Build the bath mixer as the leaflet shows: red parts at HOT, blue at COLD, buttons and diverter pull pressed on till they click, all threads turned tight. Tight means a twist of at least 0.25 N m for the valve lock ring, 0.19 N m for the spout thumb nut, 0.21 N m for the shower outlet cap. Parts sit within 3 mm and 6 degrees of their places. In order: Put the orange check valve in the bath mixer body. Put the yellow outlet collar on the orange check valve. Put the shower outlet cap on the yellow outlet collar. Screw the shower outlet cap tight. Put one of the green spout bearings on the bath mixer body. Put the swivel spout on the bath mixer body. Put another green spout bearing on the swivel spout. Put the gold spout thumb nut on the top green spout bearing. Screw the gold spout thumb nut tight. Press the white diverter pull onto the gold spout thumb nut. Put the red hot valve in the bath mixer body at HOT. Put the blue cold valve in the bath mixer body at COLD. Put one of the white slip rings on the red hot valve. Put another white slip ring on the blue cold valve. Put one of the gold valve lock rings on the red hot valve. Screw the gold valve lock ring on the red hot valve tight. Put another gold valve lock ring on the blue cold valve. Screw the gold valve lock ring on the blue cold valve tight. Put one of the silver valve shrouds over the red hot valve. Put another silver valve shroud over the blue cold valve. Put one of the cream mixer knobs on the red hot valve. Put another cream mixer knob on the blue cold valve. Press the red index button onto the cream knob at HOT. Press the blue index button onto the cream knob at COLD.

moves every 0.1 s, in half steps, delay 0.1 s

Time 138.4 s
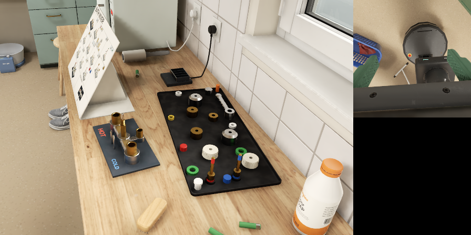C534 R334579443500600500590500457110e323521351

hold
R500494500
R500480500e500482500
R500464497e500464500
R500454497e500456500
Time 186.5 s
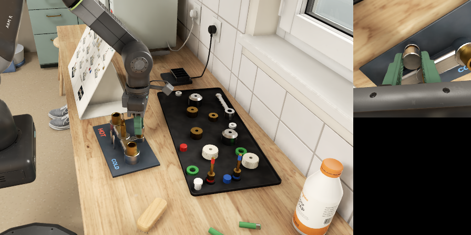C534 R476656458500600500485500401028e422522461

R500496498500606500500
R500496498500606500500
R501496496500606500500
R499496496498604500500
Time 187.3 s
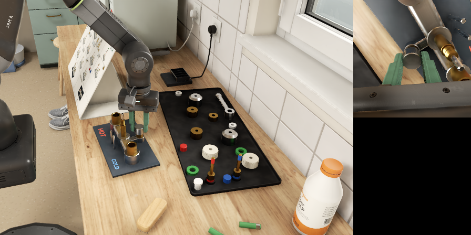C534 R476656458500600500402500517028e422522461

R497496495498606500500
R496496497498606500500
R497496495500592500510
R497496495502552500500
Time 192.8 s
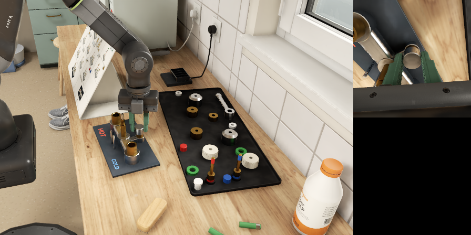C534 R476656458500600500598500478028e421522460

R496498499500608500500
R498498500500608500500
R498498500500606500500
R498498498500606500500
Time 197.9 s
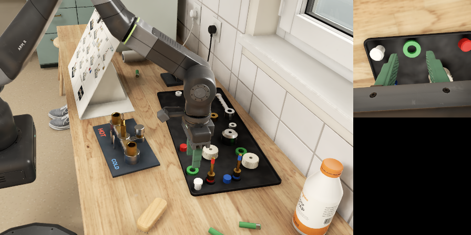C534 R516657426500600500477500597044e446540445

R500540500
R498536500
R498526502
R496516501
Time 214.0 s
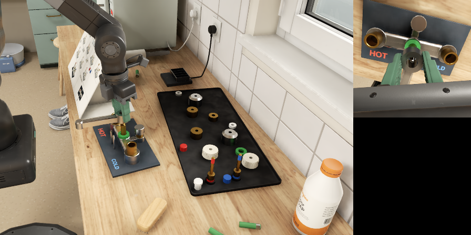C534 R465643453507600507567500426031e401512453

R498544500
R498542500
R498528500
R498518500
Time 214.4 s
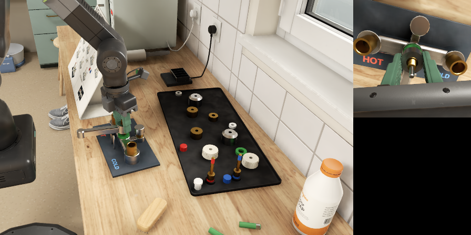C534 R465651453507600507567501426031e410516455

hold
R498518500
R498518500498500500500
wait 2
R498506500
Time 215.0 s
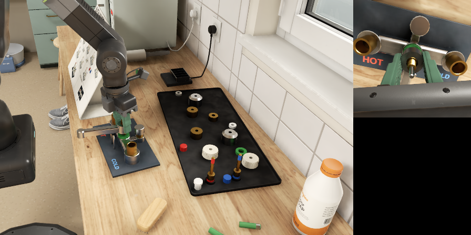C534 R465651453507599507567501426031e410516455

R498494500498498500500
R498490500498492500500
R498490500498486500500
hold
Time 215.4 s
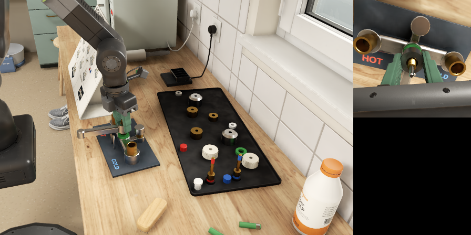C534 R465650453507600507570500429031e409516455

R498496500
hold
hold
R498498500500498502500
R496500499500496502500
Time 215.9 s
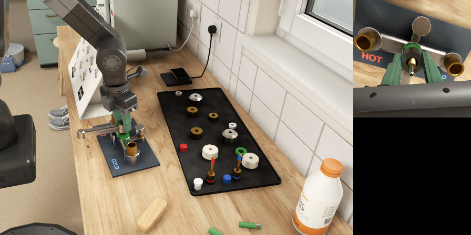C534 R465650453507600507572500431031e409515455

R496506499
R496510499
R496510499
R498510500
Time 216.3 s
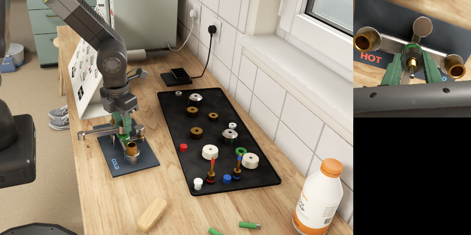C534 R465652453507599507573500432031e410516455

R498510500
R498506500
hold
R498502500
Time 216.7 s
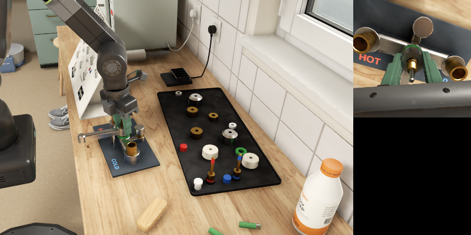C534 R465653453507600507573500432031e412517455

hold
hold
R498500500500500500513
hold
hold
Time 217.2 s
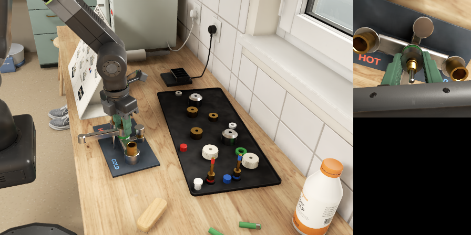C534 R465654453507599508573500432031e412517455

hold
R498500500
hold
R498496500
R498482500
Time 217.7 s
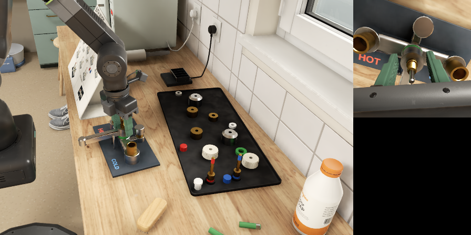C534 R465654453507600507573500432044e412517456

R498464500
R498442500
R500426500
R512420498500498500500
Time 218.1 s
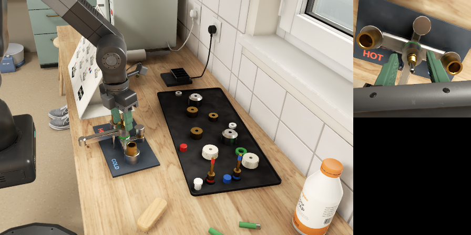C534 R465644453507600507573500432044e402513453

R533426497500496500500
R563464498500492502500
R588502496498488502500
R600522494498488502500
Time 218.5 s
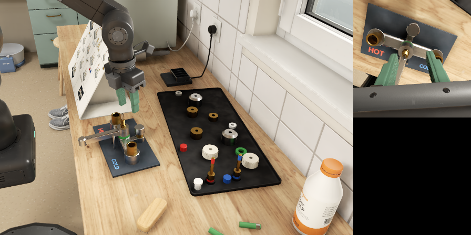C534 R472632453506600507575500434044e400512452

R600524494498490502500
R596526496496490501500
R596526496496488501500
R596524496498488502500
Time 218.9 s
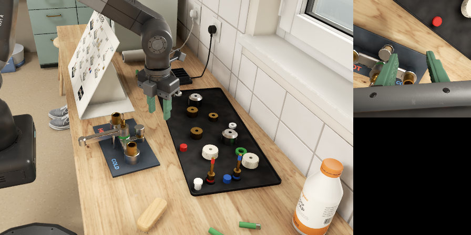C534 R497638452503600505581500442044e425523455

R596524494498488502500
R596524496496488499500
R596524496496490499500
R596522496496490501500
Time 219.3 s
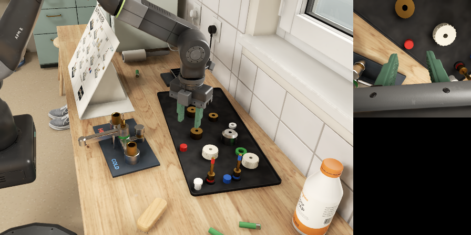C534 R516643451501600503586501449044e438533455

R596524496496488501500
R596524496496488499500
R594524495498490500500
R584524496498490500500
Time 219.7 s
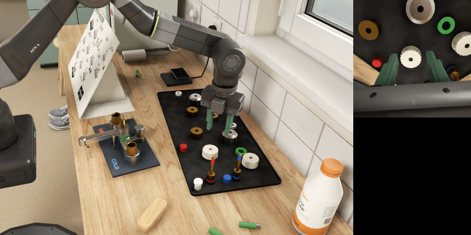C534 R538649450500600500590500456044e454550456

R569526497500492498500
R545526499500494498500
R522524500
R508514499
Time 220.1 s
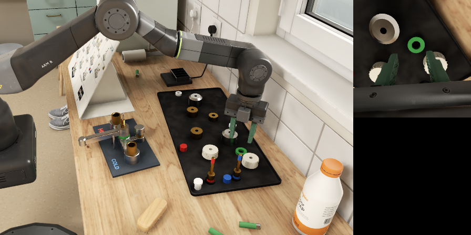C534 R553655449499600500592501462044e465568456

hold
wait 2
R498498502
hold
R495496503
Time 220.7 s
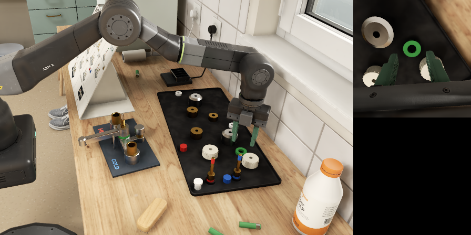C534 R554657449500600500592500462044e466570456

hold
hold
hold
R498516500
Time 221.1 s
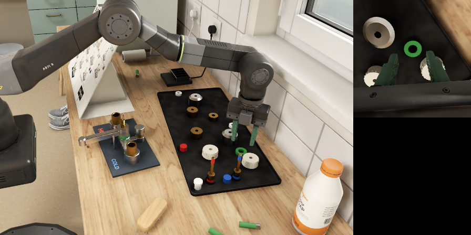C534 R554656449500600500592500462044e466570456

R498534498
R500540500
R498536500
R498526502
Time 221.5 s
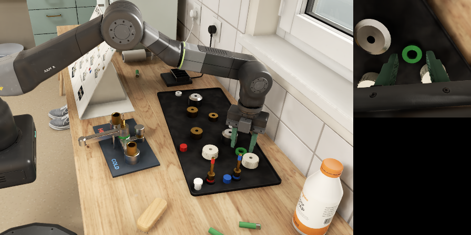C534 R554663449500600500592500462044e467573456

R498514500
R498506502
hold
hold
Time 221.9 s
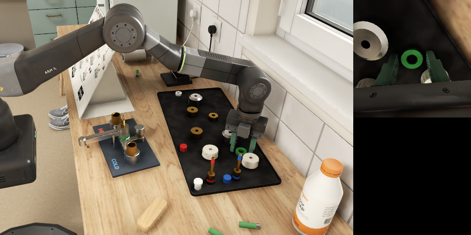C534 R554667449500600500592500462044e468575457

R498498500500500500460
R498498500500500500460
R496498499500500500460
R496496501500500498466
R498496502
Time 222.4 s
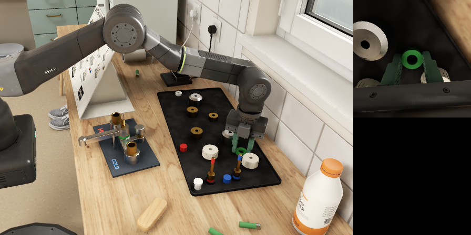C534 R554667449500600500592500462032e468575456

R498498502500500500500
hold
hold
hold
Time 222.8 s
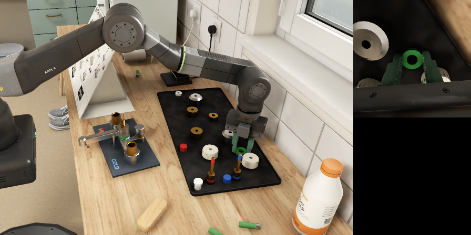C534 R554667449500600500592500462032e468575456

hold
R498498500
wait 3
R496478501
R492458501
R473440502500506500500
R451436504500514500500
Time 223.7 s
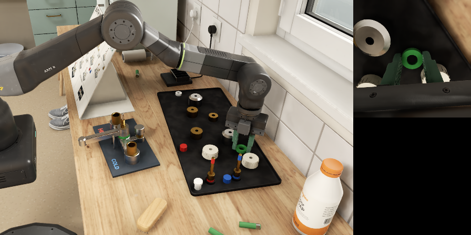C534 R553661449500600500592500461032e465568456

R426438506500522500500
R406448507500528500500
R393460507500532500500
R390470506500532502500
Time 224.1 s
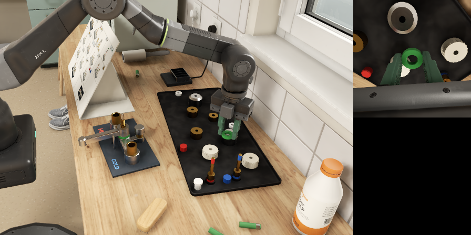C534 R539650449501600500585499448032e455552456

R390474506500532502500
R390474506500534502500
R390474506500534502500
R390474506500532502500
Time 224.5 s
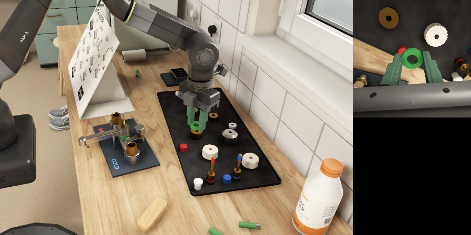C534 R516644451500600500570500428032e439534456

R390474506500532500500
R390474504500532500500
R390476506500532502500
R392476506500532502500
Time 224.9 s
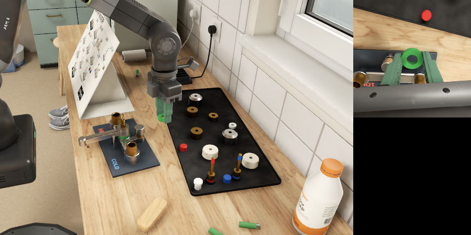C534 R492639452501600500550499413032e420521456

R402478504500530500500
R414480504502526500500
R437484504502518502500
R455490503500512502500
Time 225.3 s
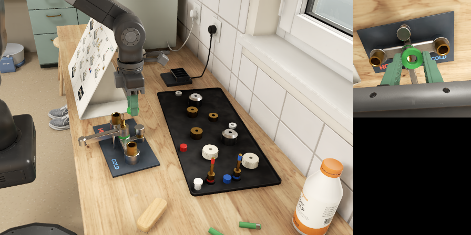C534 R471634453501600500529500404032e402513454

R477496502
R492498501500502500500
hold
hold
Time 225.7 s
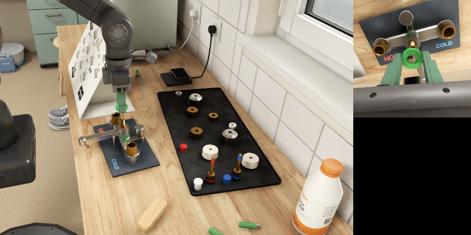C534 R465633453500600500524500403032e397511454

R500498500
hold
hold
R500500498
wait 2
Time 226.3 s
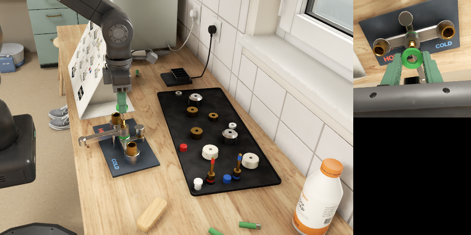C534 R465633453500600500524500403032e397511454

hold
R498506500
R498512500
R498516500
R498516502
